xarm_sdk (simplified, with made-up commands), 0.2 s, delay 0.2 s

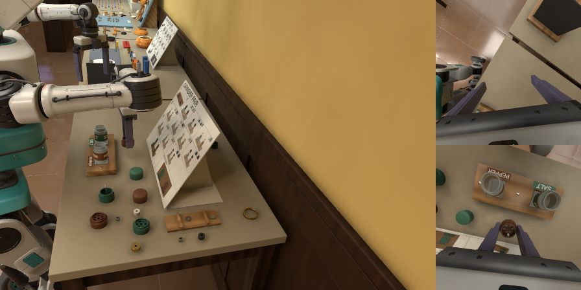R 401 -91 61, 1 0 -100, 23 97 0, 46. L 420 300 183, 0 0 -100, 93 37 0, 128. Base. Camera -9 -1070 693, 56 65 -51, 79 -60 11
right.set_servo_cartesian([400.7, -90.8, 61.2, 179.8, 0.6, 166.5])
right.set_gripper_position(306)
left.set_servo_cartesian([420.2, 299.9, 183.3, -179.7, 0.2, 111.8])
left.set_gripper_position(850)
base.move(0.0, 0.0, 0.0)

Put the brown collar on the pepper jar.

right.set_servo_cartesian([324.9, -107.7, 115.0, 180.0, 0.1, 158.3])
right.set_gripper_position(250)
left.set_servo_cartesian([420.1, 299.9, 183.2, -179.8, 0.2, 111.8])
